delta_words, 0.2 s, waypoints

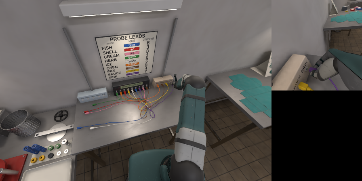R 367 764 773, -42 65 64, 91 32 27, 1, tips 17 36 125, 17 58 126, 7 45 62. Base. Head 0 48. Camera 1661, 0 74 67, 100 0 0

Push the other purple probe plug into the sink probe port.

R left 2 down 1 away 5 tipaway 0 close 1t501515495i502484494m500500500 E500499
